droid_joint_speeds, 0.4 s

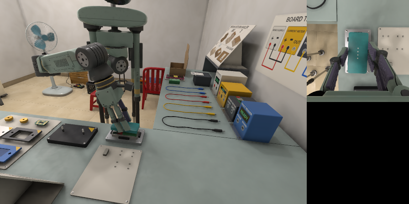R joints 62 95 -73 109 -72 84 -21, 712 25 918, 13 35 -93, 94 -33 1, 46. Torso joints 593. Base. Camera 1161 16 1241, -86 21 -47, 21 98 5

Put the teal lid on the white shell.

[0.00, -0.01, -0.02, 0.01, -0.02, -0.01, 0.00, 0.68, 0.000, 0.000, 0.000, 0.000]
